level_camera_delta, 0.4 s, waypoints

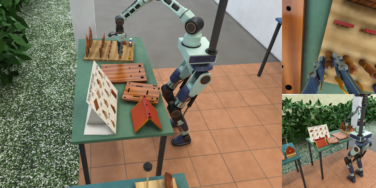R -136 1084 1884, 1 100 0, -50 0 87, 22. Base. Camera 1903, 2 63 78, 100 -4 0

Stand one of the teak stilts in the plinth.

R522474462500497500478 B500500500
